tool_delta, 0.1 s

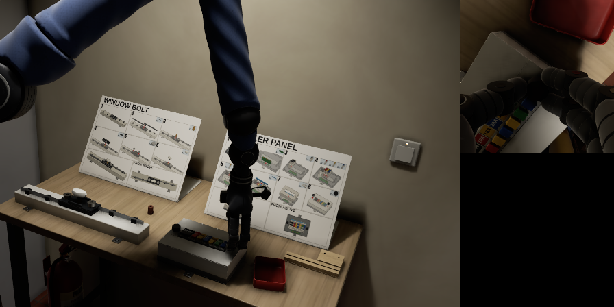R 81 735 1102, 1 100 0, 17 0 -99, 14, tips 0 -22 176, 15 14 177, -15 15 177. Base. Camera 829, 4 40 92, 100 -9 0

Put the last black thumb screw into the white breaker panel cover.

R500499500501499500486t500504499i500497499m500497499 B500500500
